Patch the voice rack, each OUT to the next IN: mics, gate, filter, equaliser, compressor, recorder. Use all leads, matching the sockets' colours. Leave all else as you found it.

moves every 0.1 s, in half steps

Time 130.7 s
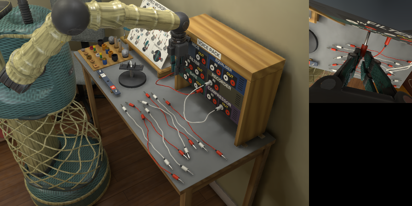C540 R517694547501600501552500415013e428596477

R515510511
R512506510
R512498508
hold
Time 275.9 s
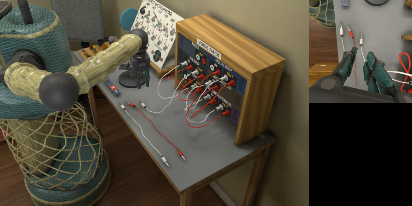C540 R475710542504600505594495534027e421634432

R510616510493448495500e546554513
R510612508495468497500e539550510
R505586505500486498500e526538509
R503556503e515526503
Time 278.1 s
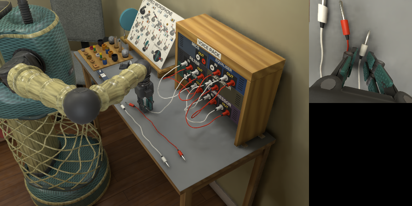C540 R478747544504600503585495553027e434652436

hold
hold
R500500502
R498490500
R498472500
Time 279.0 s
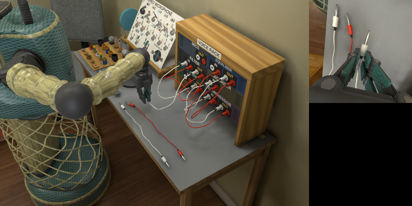C540 R476728543505600502588494547013e428643434

R485368495498550502500e461428498
R488366490498560502500e457426501
R502370481498564502500e458432503
R523380473499566504500e462442504
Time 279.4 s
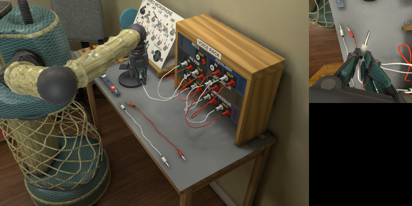C540 R474700540505600500600495507013e419628433

R551402459501566504500e473456506
R573426448500566502500e483470508
R590450440498566502500e496480511
R598466440498564502500e507486515
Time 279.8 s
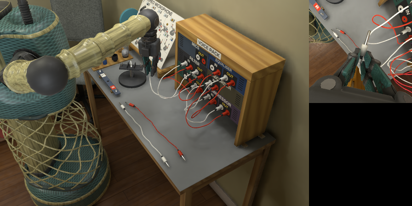C540 R488682530501600500591499459013e415621435

R600472440500564500500e514488519
R602474442500564500500e519490523
R605476443500556500500e527492529
R610478450498546498500e536494537
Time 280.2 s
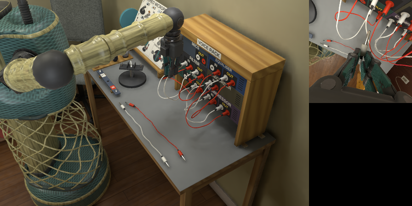C540 R510676517499600501564501423013e419619440

R608484469498530498500e548500545
R599492487500516498500e554504550
R570500502e541506540
R539504510e526504527
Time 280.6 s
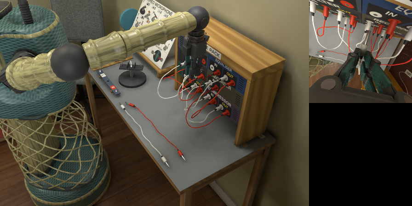C540 R531674513499600501551501414013e429620449

R516502509e511500514
Re503500503
hold
hold
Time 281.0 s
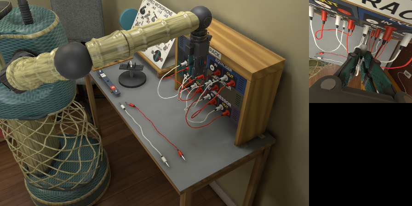C540 R533674514500600500552500414013e430620451

R506502507500502500500
R510502510
R511502512500502498500
R510502510500502498500
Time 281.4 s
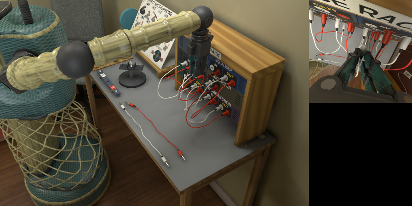C540 R534675516500600500551500414013e432620453

R512504510
R514508509
R514506509
R510500508
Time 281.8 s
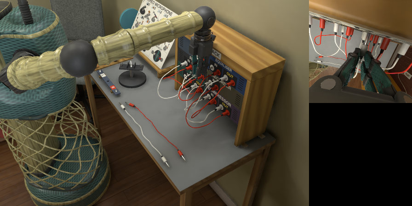C540 R537676517501600500550500413013e434621455

R506498507
hold
hold
hold
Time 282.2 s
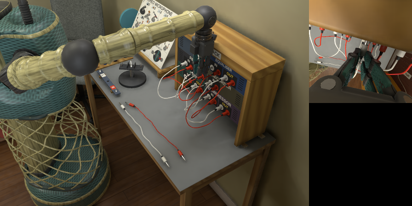C540 R538676518501600500550500413013e435620456

R503500503506500491500
R508502507512500479500e480514461
R509504506517498472500
R514504507518500470500
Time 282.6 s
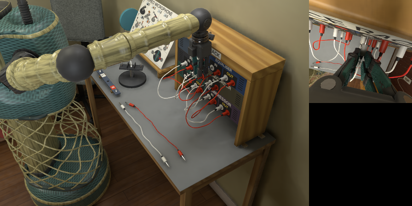C540 R538677518512599507550500413014e431623450

R521502512513500475500
R528500519509500484500
R529502520
R524502515
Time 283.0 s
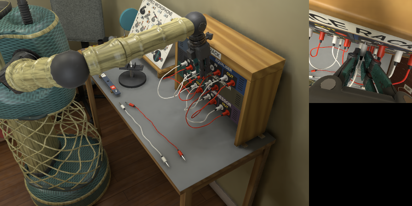C540 R541677520523597513550500413014e429624446

R524502515501500496500
R521502514
R517502513
R515502511
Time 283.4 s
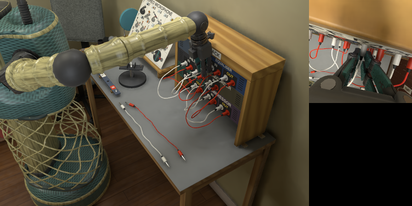C540 R543677521523597513550500414013e430624448

R509502506
R503502503
R503502503
R503502503
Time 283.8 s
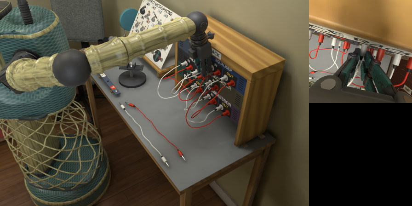C540 R543677521523596513550500414013e430624447

hold
hold
R501500504500500498510
R500500502500500500508e502504498
R496492499500500500500e499502496
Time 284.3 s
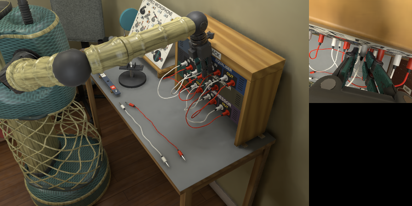C540 R543677521523596513550499414022e430624447

R491480494e491494494
R477456488e479486488
R462438484500498500506e467480480
R438434478498490500500e453480469
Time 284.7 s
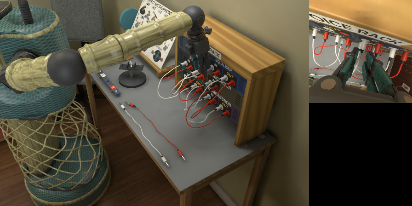C540 R538669518523596513551499414025e425621444

R418446479498478502500e444486459
R405488496497460505500e453508453
R403530516495444507500e470526455
R410560529494434509500e486536464
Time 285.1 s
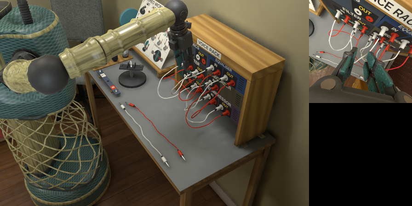C540 R521664517519597516568498427027e415622434

R415568534491428508500e497538474
R414568539491426506500e502536481
R416570540491426506500e507532486
R417568544491424506500e513528493
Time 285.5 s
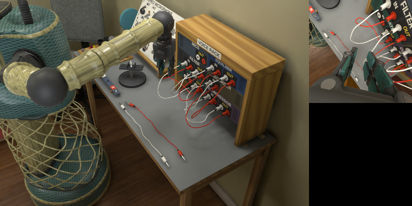C540 R503678524507599516596498471027e415629429

R418570546491424504500e516528497
R418570548492426502500e519526502
R419570550492426502500e521524504
R421572550492426500500e526522509
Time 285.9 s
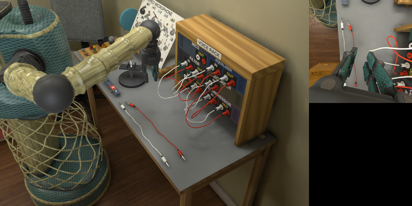C540 R485692533498600510596499526027e418635429

R423578551491428498500e531524512
R432590547493434497500e536530515
R443602539495442497500e538540516
R461610527498458498500e535544511
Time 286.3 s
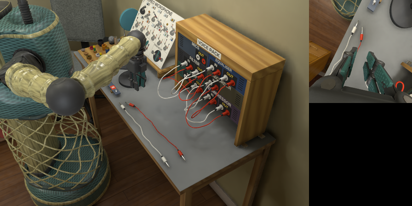C540 R469711543498600502571500571027e426641433

R475608518500474498500e533548511
R488586509e524542507
R495558503500496500500
R500526500
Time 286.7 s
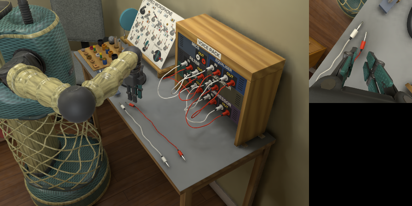C540 R465732546498600500558501582027e431649434

R500508500
hold
hold
R500512500
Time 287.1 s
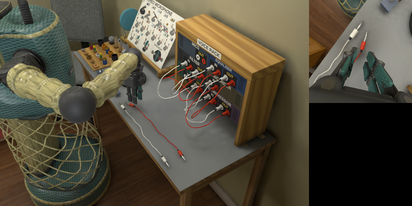C540 R465734546498600500557501582027e431650434

R500526502
R500538502502500500500
R500542502e508528498
R500540500e508528498
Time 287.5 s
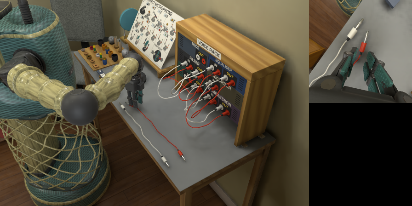C540 R465741546499600501557500582027e433654434

R500534500
R500524502
R498514502
hold
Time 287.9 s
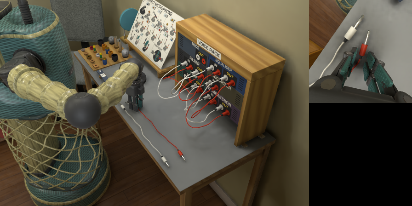C540 R465747547499600501557500582027e434656435

hold
R500502500500500500473
hold
hold
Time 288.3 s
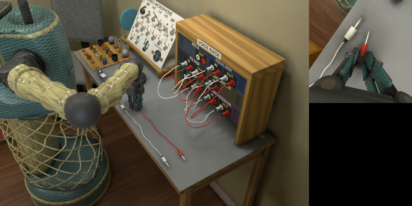C540 R465747547499600501557500582022e434656435

hold
R500498500
R500490500
R502478500500502500500
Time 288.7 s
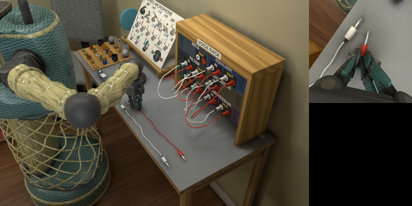C540 R465747546499600501557500582013e434656435

R507458494500518500500e486482493
R510444488500538500500e479476488
R511450483500556500500e477474487
R510468479500570500500e477478487
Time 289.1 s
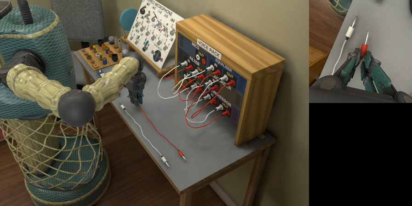C540 R466737544499600502576499565013e430651432

R510478479498576500500e481482490
R508482480498576500500e484484491
R508484482500576498500e481484490
R509486486500576492500e482482492
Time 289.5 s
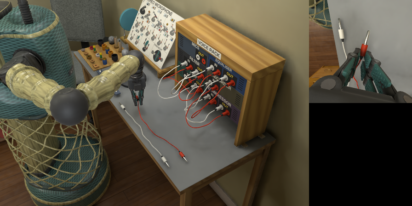C540 R468733540501600502599499513013e426648430

R510488490498572482500e485476497
R511490496494570473500e496468509
R511494502489568466500e516462529
R511494506482566465500e538456553
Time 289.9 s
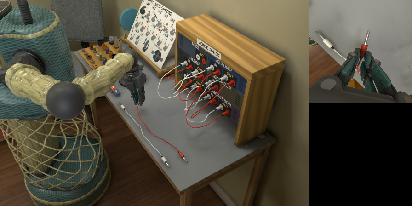C540 R471731538519598494590480461013e425641432

R514496509478566466500e556452580
R517496513475564469500e570458600
R522496516467558468500e586474617
R528498517461550469500e588476637
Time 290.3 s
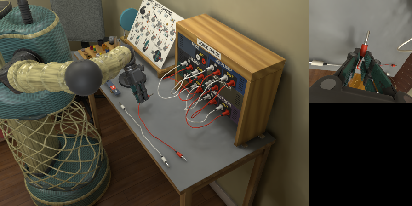C540 R475730540532588464556452433014e439633451

R536500517452532467500e583472650
R544500515445514465500
R555502519451504470500e554460667
R572502522463500479500e525438666
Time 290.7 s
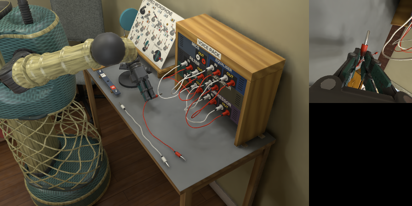C540 R484730543543560432530420448014e454626485

R584498521477500488500e502432647
R584496521e499460592
R577494518e502490540
R570492512e505504513
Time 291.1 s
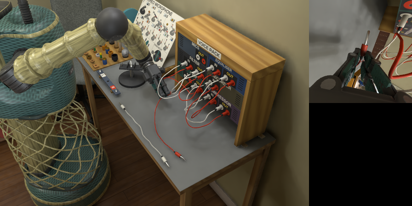C540 R502729548545550426525413457014e454618506

R559482510500498500500e503504505
R547472510e498496502
R534466505e492488500
R520460500e486480493
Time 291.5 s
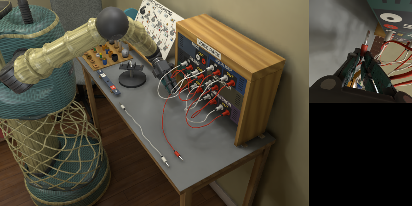C540 R513724550546550427526413457014e454617507

R507458496e483476489
R501460496e483476489
R499470494e488484490
R499484494
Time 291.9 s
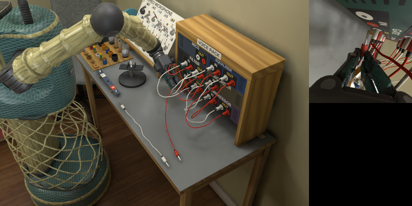C540 R513716549546550427526413457014e451612505

R497496497
hold
hold
hold
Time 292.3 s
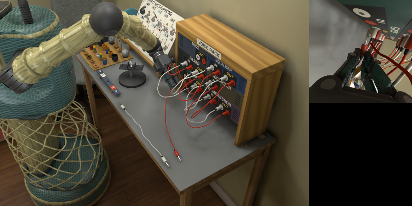C540 R513715548546550427526413457014e450612504

R503500505500504500500
R506500511500506500500
R507502513500506500500
R508500509
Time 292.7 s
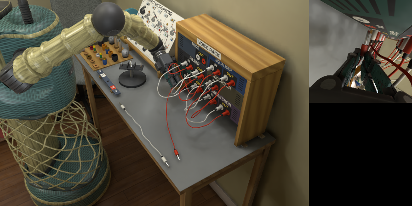C540 R514716550543550425524413456014e451613507

R511502504
R517504503
R516504507
R512500508
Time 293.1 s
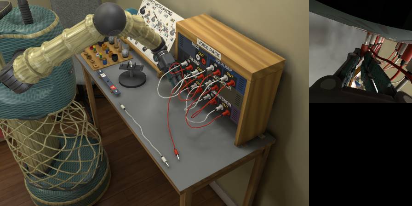C540 R517716551543550425524413456013e452614508

hold
R503500503
R500500502e503506495
hold
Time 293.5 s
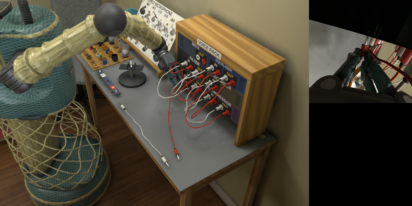C540 R518716552543550425524413456013e453615509

hold
R504500501503490495500
R509502504506478491500
R511502504507472486500
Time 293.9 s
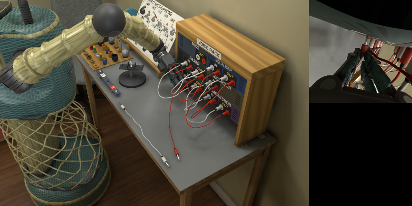C540 R519717551552550430524413456014e452614507

R513500505509470484500e487490466
R517498511508476488500
R519498512505486493500
R520498516503492495500
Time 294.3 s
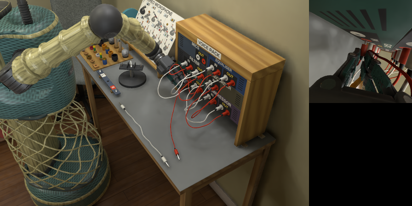C540 R521717552563548439524413456014e450612502

R524498517
R521498514
R519498512
R517498513
